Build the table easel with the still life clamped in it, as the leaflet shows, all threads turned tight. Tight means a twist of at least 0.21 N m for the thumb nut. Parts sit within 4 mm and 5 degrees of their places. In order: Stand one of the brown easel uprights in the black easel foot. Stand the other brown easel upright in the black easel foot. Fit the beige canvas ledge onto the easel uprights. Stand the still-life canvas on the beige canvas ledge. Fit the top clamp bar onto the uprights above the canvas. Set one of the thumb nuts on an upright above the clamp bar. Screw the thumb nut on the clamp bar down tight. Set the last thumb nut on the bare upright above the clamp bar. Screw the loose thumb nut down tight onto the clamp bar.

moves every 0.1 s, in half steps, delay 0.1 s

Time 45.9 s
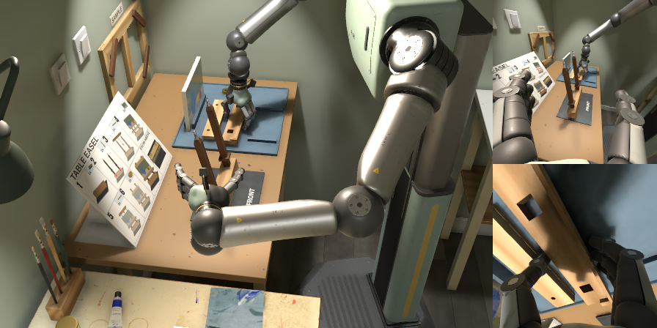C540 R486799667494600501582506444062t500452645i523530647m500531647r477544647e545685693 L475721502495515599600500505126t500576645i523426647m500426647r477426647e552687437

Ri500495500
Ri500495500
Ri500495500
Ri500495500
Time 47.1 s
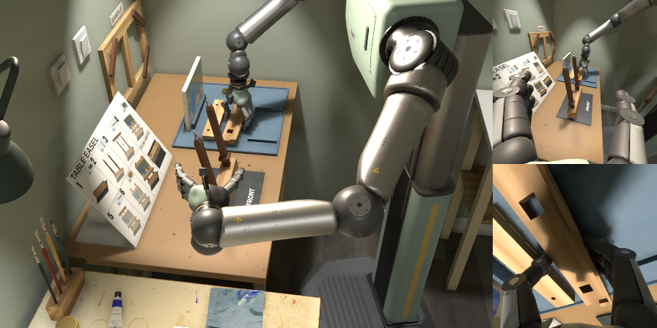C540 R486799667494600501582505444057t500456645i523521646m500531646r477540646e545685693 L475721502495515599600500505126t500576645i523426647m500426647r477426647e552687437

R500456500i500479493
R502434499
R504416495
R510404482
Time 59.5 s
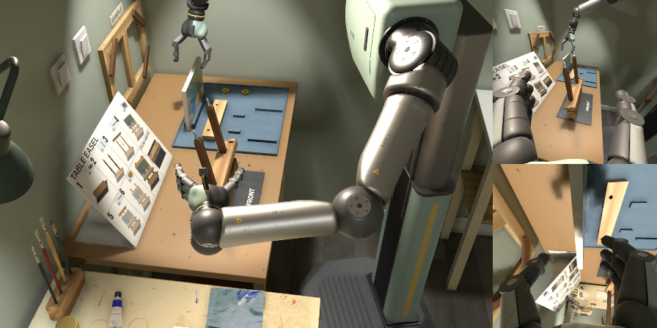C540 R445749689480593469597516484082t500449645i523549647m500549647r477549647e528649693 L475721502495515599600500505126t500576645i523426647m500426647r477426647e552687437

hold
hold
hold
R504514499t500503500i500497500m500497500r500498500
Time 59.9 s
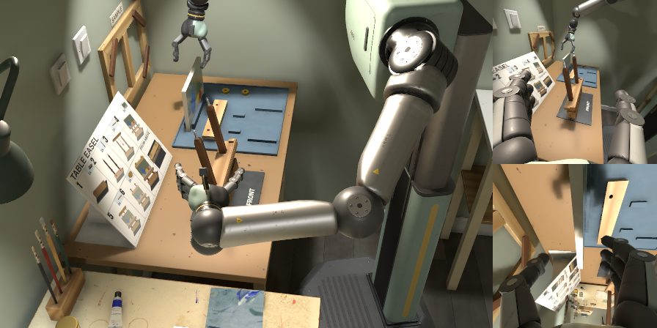C540 R445749688480593470597516484082t500449645i523549647m500549647r477549647e528649693 L475721502495515599600500505126t500576645i523426647m500426647r477426647e552687437

R506528498t500505500i500495500m500495500r500496500
R505534497498500501500
R503532498t500504500i500495500m500495500r500496500
R504530499i500495500m500495500r500496500
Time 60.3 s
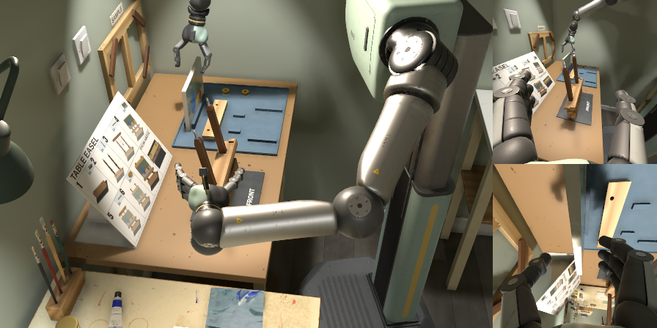C540 R445756688480593469597516484074t500453645i523544647m500544647r477546647e527651692 L475721502495515599600500505126t500576645i523426647m500426647r477426647e552687437

R504528499t500502500i500495500m500495500r500496500
R503524498t500503500i500495500m500495500r500495500
R503522498t500504500i500495500m500495500r500495500
R502520499t500505500i500495500m500495500r500495500
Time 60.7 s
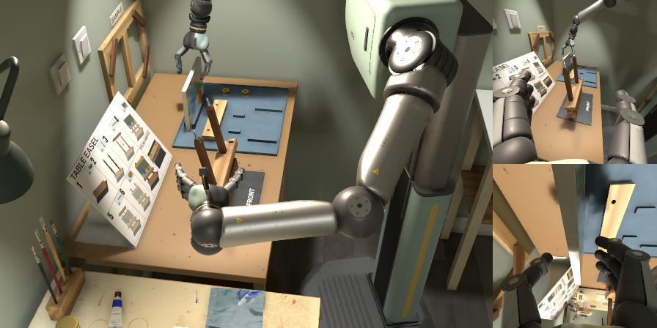C540 R445762688480593469597516484066t500455645i523539647m500539647r477541647e525655691 L475721502495515599600500505126t500576645i523426647m500426647r477426647e552687437

R502516499t500505500i500495500m500495500r500495500
R503508498t500505500i500495500m500495500r500495500
Rt500505500i500495500m500495500r500495500
Rt500505500i500495500m500495500r500495500
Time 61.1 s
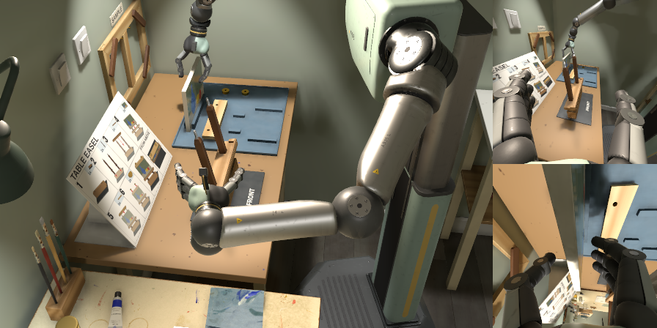C540 R445765688480593469597516484055t500460645i523533647m500533647r477536647e524657690 L475721502495515599600500505126t500576645i523426647m500426647r477426647e552687437

Rt500505500i500495500m500495500r500495500
Rt500505500i500495500m500495500r500494500
Rt500505500i500494500m500495500r500494500
Rt500505500i500494500m500495500r500494500
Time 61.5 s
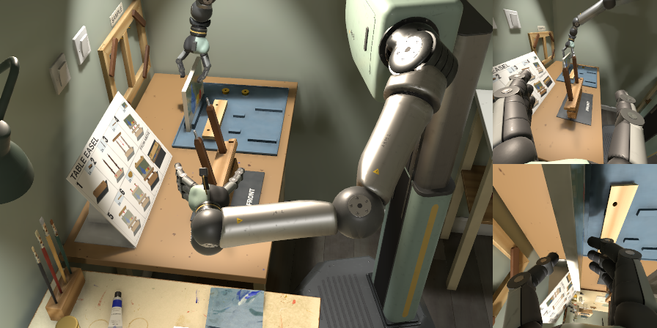C540 R445765688480593469597516484044t500465645i523527647m500527647r477530647e524657690 L475721502495515599600500505126t500576645i523426647m500426647r477426647e552687437

Rt500505500i500494500m500495500r500494500
Rt500505500i500494500m500495500r500494500
Rt500505500i500494500m500495500r500494500
Rt500505500i500494500m500495500r500494500
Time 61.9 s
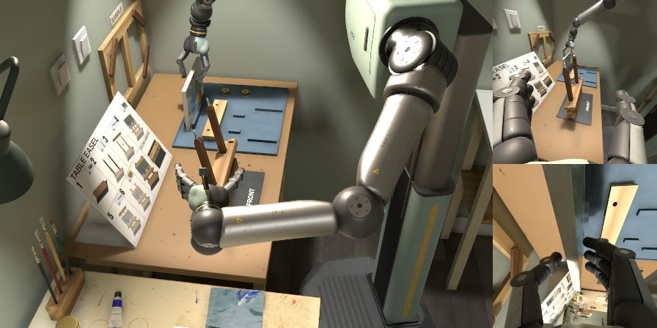C540 R445765688480593469597516484033t500471645i523520647m500522647r477523647e524657690 L475721502495515599600500505126t500576645i523426647m500426647r477426647e552687437

Rt500505500i500494500m500495500r500494500
Rt500505500i500494500m500495500r500494500
Rt500505500i500494500m500495500r500494500
Rt500505500i500494500m500495500r500494500
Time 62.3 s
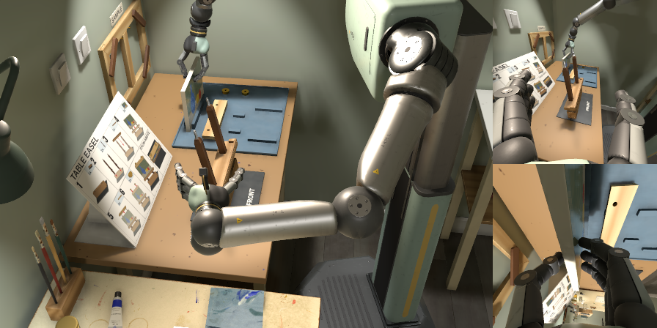C540 R445765688480593469597516484022t500476645i523514647m500516647r477516647e524657690 L475721502495515599600500505126t500576645i523426647m500426647r477426647e552687437

Rt500505500i500494500m500495500r500494500
Rt500500499i500499499m500495500r500494499
Rm500494500r500493500
Rm500494500
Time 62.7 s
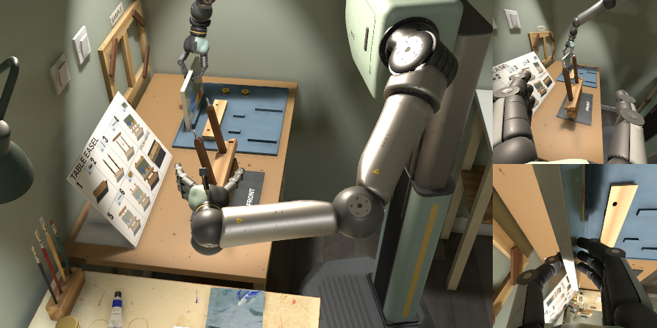C540 R445765688480593469597516484015t500478645i523512648m500510647r477509647e524657690 L475721502495515599600500505126t500576645i523426647m500426647r477426647e552687437

Rt500506499i500496499m500498499r500498499
Rt500519493i500490496m500494496r500494496
Rt500529487i500485494m500489494r500489493
R502494499t500530485i500484493m500486493r500486493
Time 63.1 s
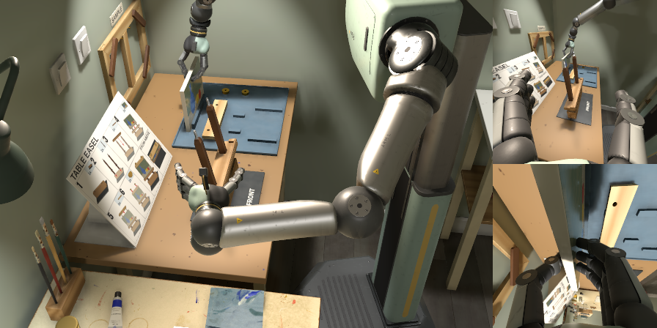C540 R445765688480593469597516484012t500479645i523510646m500509646r477507647e524657690 L475721502495515599600500505126t500576645i523426647m500426647r477426647e552687437

R502478499i500483493m500485493r500485493
R502458499t500528486
R502440499i500483492
R502426499
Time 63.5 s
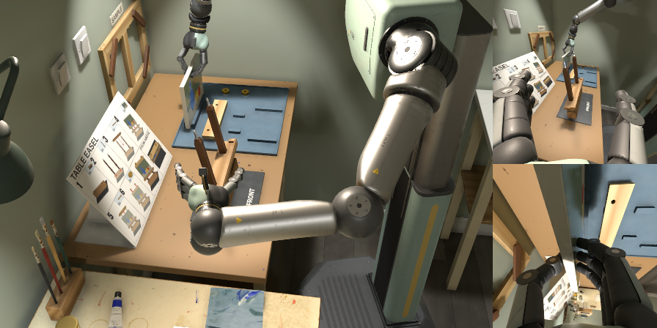C540 R445760688480593469597516484011t500480644i523510647m500509646r477507646e525655691 L475721502495515599600500505126t500576645i523426647m500426647r477426647e552687437

R502420496
R505420497
R512420490
R521420477500500500500
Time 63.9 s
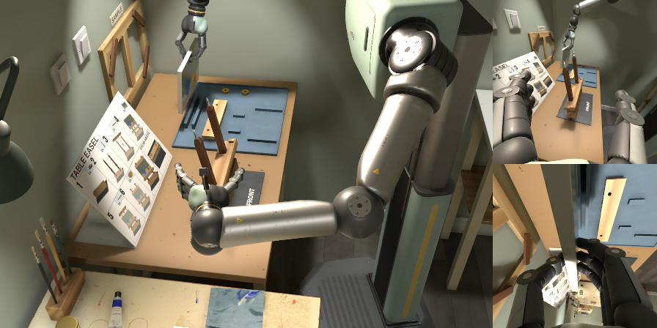C540 R446743688479593469597516484010t500481644i523510647m500509647r477508647e530648694 L475721502495515599600500505126t500576645i523426647m500426647r477426647e552687437

R538430456
R555438438501500497500
R565446428t500526488i500482492r500484492
R566450423501500497500
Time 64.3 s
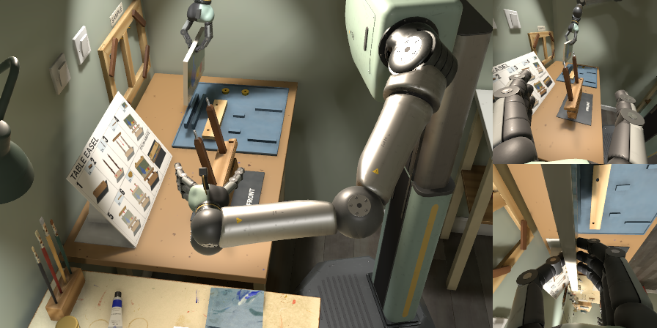C540 R455729678480593470597516484010t500481644i523510647m500509647r477508647e541644700 L475721502495515599600500505126t500576645i523426647m500426647r477426647e552687437

R567454424
R568452422499498496500
R565454421499498496500
R564456419499498496500
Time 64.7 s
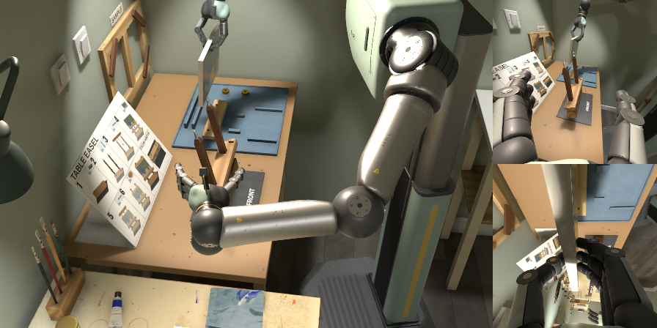C540 R469719662481594471598515484010t500481644i523510647m500509647r477508647e552645705 L475721502495515599600500505126t500576645i523426647m500426647r477426647e552687437

R562458416
R558462414499500496500
R556468410501500494500
R554470404501498494500
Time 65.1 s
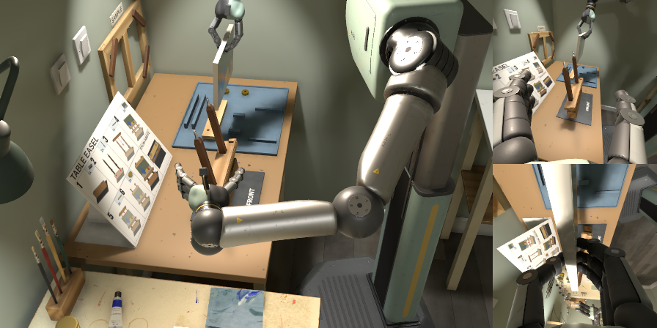C540 R481711644483594471598513484010t500481644i523510647m500509647r477508647e555645705 L475721502495515599600500505126t500576645i523426647m500426647r477426647e552687437

R548476401e458470484
R542480400499498496500e447460478
R539486400501498494500e431458469
R534492399e421456454
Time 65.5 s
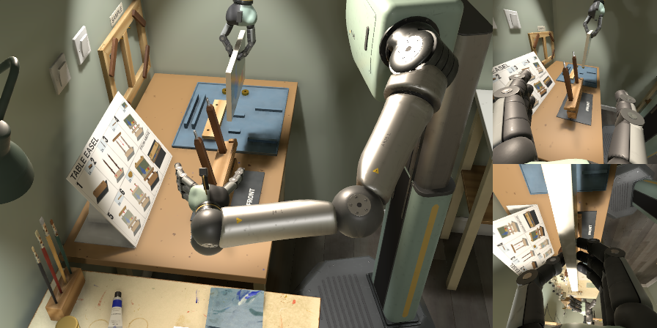C540 R491706622486595472598510486010t500481644i523510647m500509647r477508647e546639702 L475721502495515599600500505126t500576645i523426647m500426647r477426647e552687438

R523502394501500497500t500525488i500481490m500484492r500483491
R514510395499500496500
R504520394501498494500
R494528396e401476405
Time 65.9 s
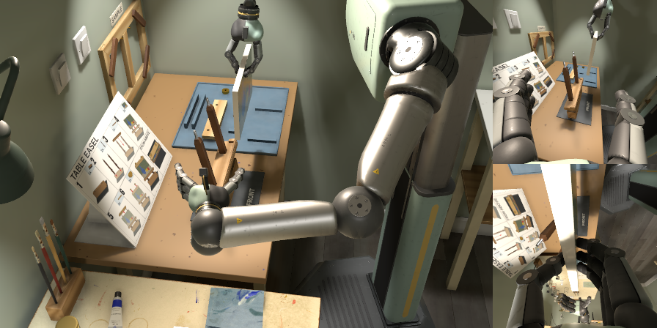C540 R495708599489596473599507486010t500481644i523510647m500509647r477508647e528630691 L475721502495515599600500505126t500576645i523426647m500426647r477426647e552687438

R484534400501500497500
R478536409501500497500
R469540427499500496500
R458542447499500496500
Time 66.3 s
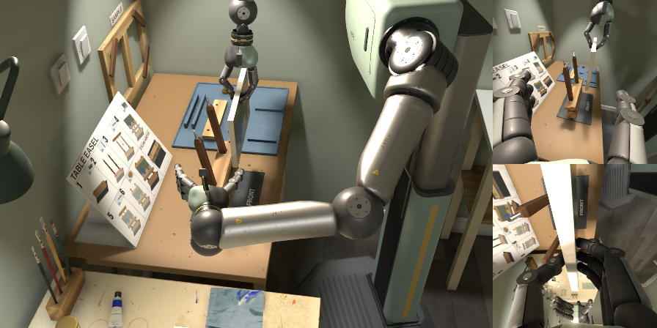C540 R491716578492596474599505487010t500481644i523510647m500509646r477508647e508627670 L475721502495515599600500505126t500576645i523426647m500426647r477426647e552687438

R452538474499500496500
R450532493497500495500e486516478
R454524504e492514488
R465518509499500498500
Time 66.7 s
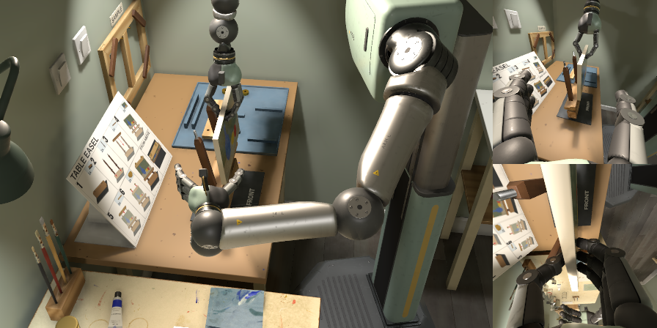C540 R480724572497596473599500487010t500481644i523510647m500509646r477508647e501632660 L475721502495515599600500505126t500576645i523426647m500426647r477426647e552687437

R483510507499500498500
hold
hold
hold
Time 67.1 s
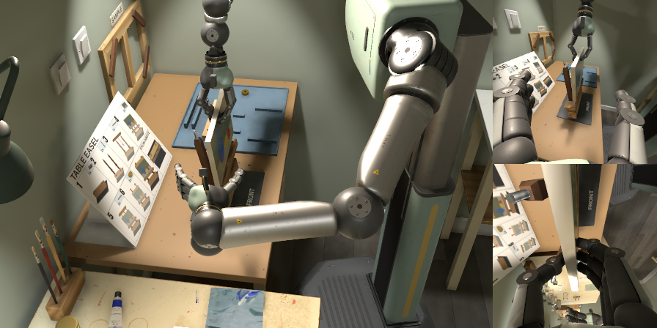C540 R476726573498596473599499487010t500481644i523510647m500509646r477508647e500634659 L475721502495515599600500505126t500576645i523426647m500426647r477426647e552687437

hold
hold
R503498505
Rt500525489
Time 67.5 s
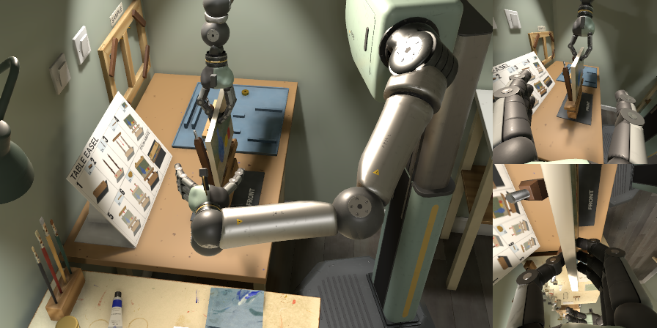C540 R476726573497596473599499487010t500481644i523510647m500509646r477508647e500634659 L475721502495515599600500505126t500576645i523426647m500426647r477426647e552687437

hold
hold
R501500502
R497502502
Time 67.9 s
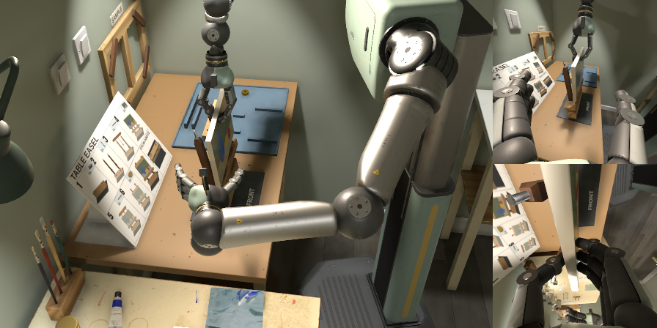C540 R476726573497596473599499487010t500481644i523509647m500509646r477508647e500634660 L475721502495515599600500505126t500576645i523426647m500426647r477426647e552687437

R495504503
R495506503501500497500
R495506503
R494504502
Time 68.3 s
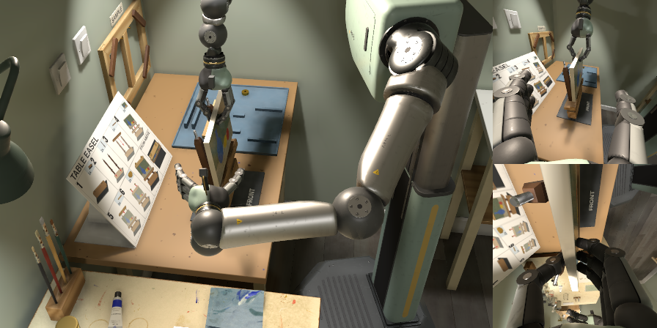C540 R475728573499596473599498487010t500481644i523509647m500509646r477508647e500634659 L475721502495515599600500505126t500576645i523426647m500426647r477426647e552687437

R495506503
R497506502
R499506503
R501508502
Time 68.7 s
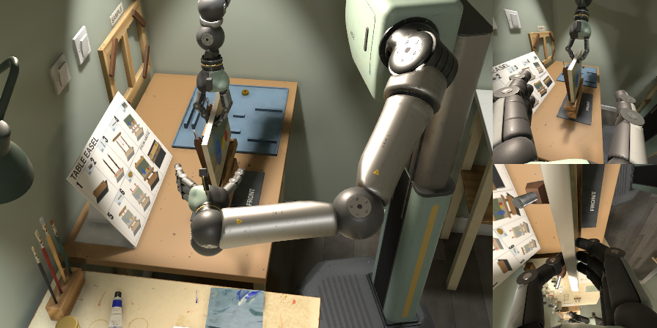C540 R473730573499596473599498487010t500481644i523509647m500509646r477508647e499635658 L475721502495515599600500505126t500576645i523426647m500426647r477426647e552687437

R502510503497502499500
R504508502t500525490i500480490r500483491
R501508502497500499500
R498508501496500498500
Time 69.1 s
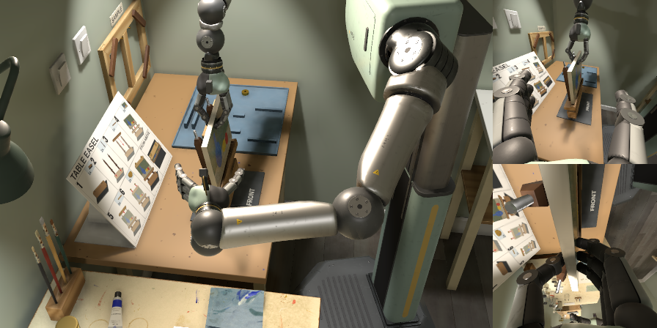C540 R473732573499596472599497486010t500481644i523509646m500509646r477507647e500637659 L475721502495515599600500505126t500576645i523426647m500426647r477426647e552687437

R497506502495500496500
R498504504495500496500
R499504506495502496500
R498504508495502496500
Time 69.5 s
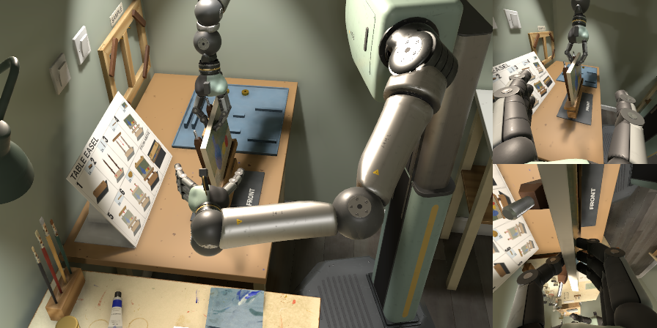C540 R472734573502595469599494486010t500480644i523509646m500508646r477507647e500639660 L475721502495515599600500505126t500576645i523426647m500426647r477426647e552687437

R498504508495500496500
R499504510495500496500
R501502509496500498500
R501500504
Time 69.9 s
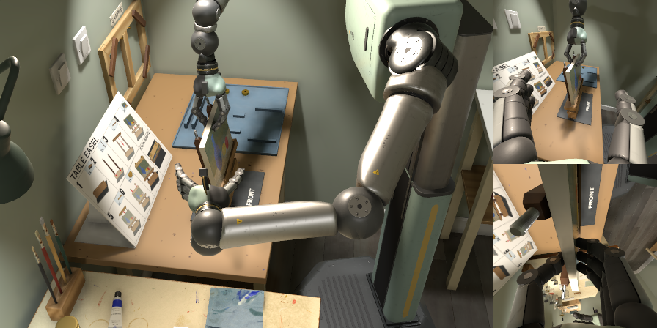C540 R472735575504594466599490486010t500480644i523509646m500508646r477507647e501641662 L475721502495515599600500505126t500576645i523426647m500426647r477426647e552687437

hold
hold
hold
Rt500513496i500490496m500492497r500491496
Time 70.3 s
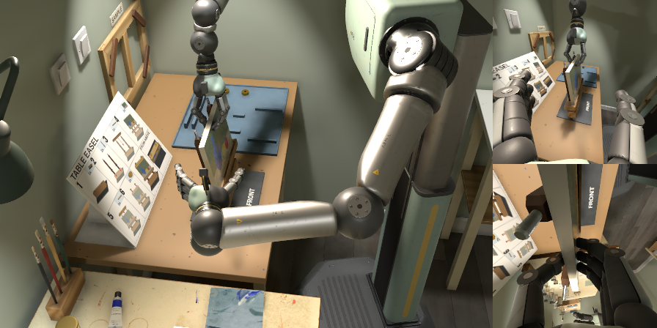C540 R472735575504594465599490486010t500480644i523509646m500508646r477507647e501641663 L475721502495515599600500505126t500576645i523426647m500426647r477426647e552687437

Rt500499500i500499500m500499500r500499500
R504496502i500501500m500501500r500501500
hold
Rt500500499i500501499m500501499r500501499
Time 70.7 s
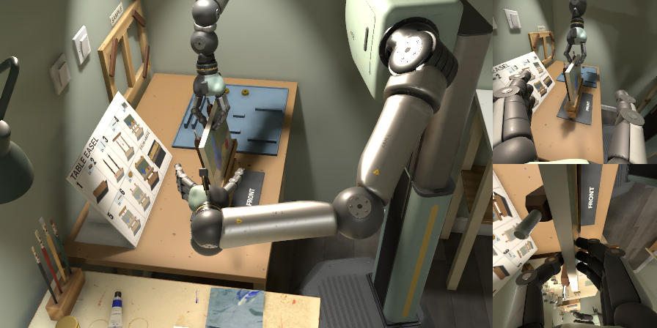C540 R472735575504594465599490486014t500478645i523511647m500510647r477509647e501641663 L475721502495515599600500505126t500576645i523426647m500426647r477426647e552687437

R501494502m500501500r500501500
R498480501t500496500i500505500m500505500r500505500
R495464503t500491500i500512500m500512500r500512500
R493450504t500488500i500515500m500516500r500517500
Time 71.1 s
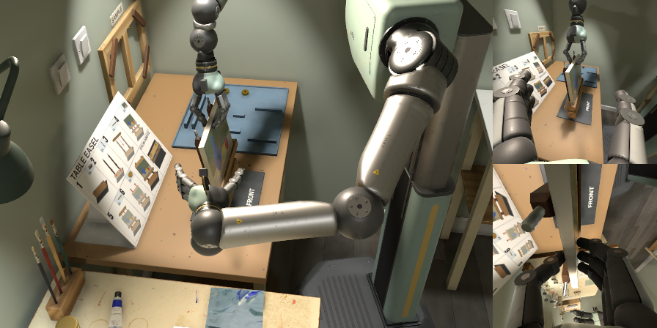C540 R471732575504594465599490486019t500476644i523513647m500513647r477512647e501640663 L475721502495515599600500505126t500576645i523426647m500426647r477426647e552687437

R493442504t500487500i500515500m500516500r500517500e504464499
R492440513t500488500i500514500m500514500r500515500
R492444527t500488500i500513500m500513500r500513500
R494470557501500502500t500488500i500512500m500512500r500512500
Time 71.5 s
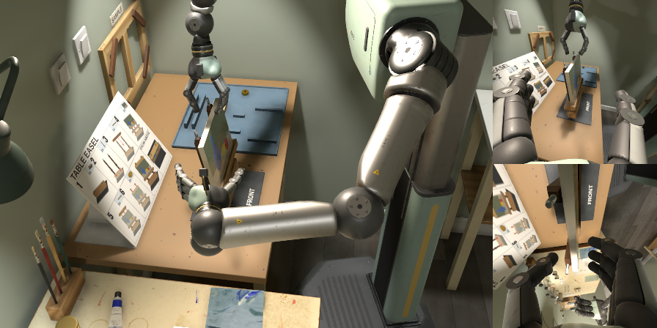C540 R469720577504594465599491486051t500462645i523531647m500531647r477531647e503633664 L475721502495515599600500505126t500576645i523426647m500426647r477426647e552687437

R500502587502500503500t500487500i500512500m500512500r500512500
R502520602503502505500t500487500i500512500m500512500r500512500
R503526603503502505500t500489500i500511500m500511500r500511500
R502532602503500505500t500493500i500507500
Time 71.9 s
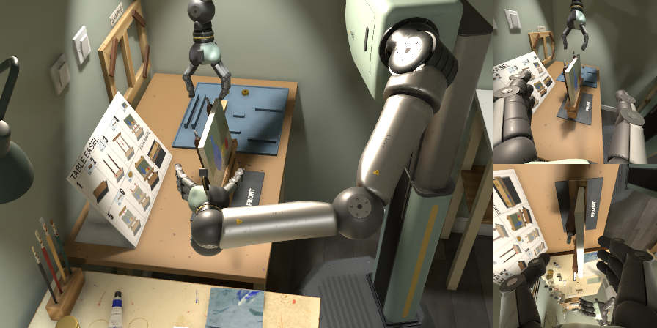C540 R468721595501594467599494485079t500449645i523545647m500545647r477545647e510633675 L475721502495515599600500505126t500576645i523426647m500426647r477426647e552687437

R502536602503500505500t500497500e544516548
R502540597503500505500t500501500e542514542
R503542596503500505500e539518534
R505548595505502504500t500502500
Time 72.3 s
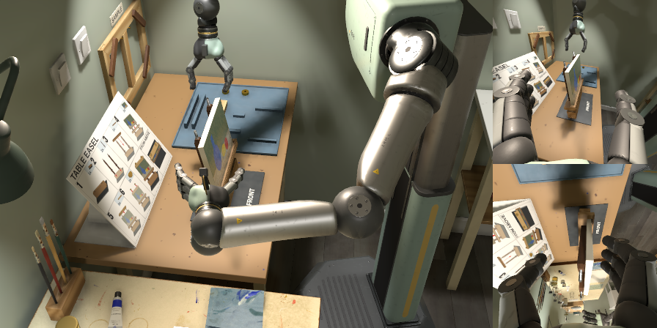C540 R468729617498595469599497485088t500445645i523550647m500550647r477550647e521637687 L475721502495515599600500505126t500576645i523426647m500426647r477426647e552687437

R502548590503502505500t500503500
R502552590503500505500t500502500
R503554589503500505500
R504558589503502505500
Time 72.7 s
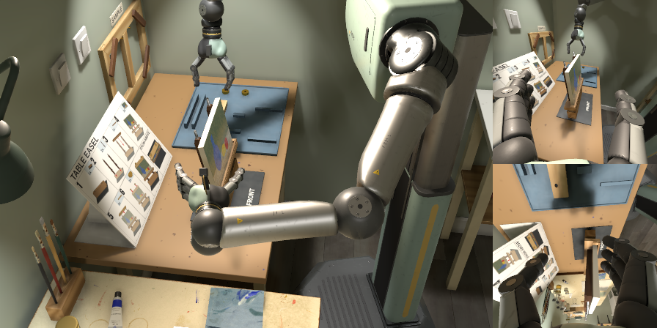C540 R468741637495596471599501485086t500447645i523550647m500550647r477550647e530642694 L475721502495515599600500505126t500576645i523426647m500426647r477426647e552687437

R501558585503502505500
R503562584503500505500
R504564582503500505500
R502564580503502505500
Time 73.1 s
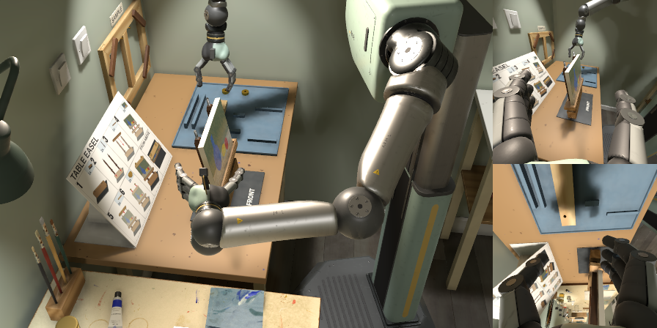C540 R468754656492596473599504485086t500447645i523550647m500550647r477550647e536647698 L475721502495515599600500505126t500576645i523426647m500426647r477426647e552687437

R502566580
R502570575503500505500e497532495
R501572564503500505500
R501574542
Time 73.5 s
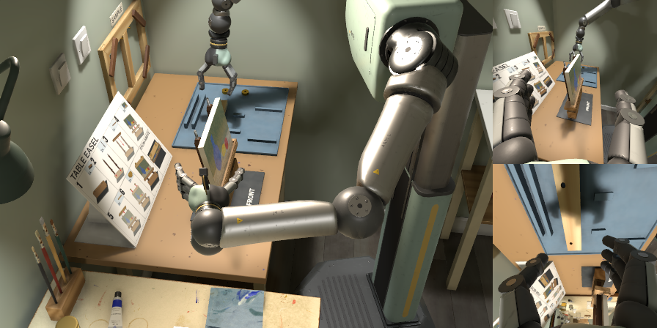C540 R468770673489596475598507484086t500447645i523550647m500550647r477550647e536653698 L475721502495515599600500505126t500576645i523426647m500426647r477426647e552687437

R496570519
R496558501
R497540492502500503500
R500518493
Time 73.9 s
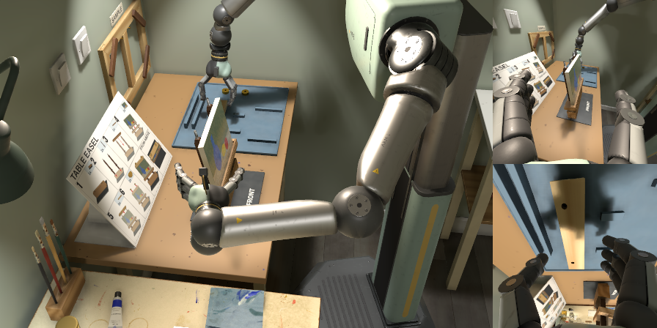C540 R467784677489596475598507484086t500447645i523550647m500550647r477550647e531660694 L475721502495515599600500505126t500576645i523426647m500426647r477426647e552687437

hold
R503498498
hold
hold
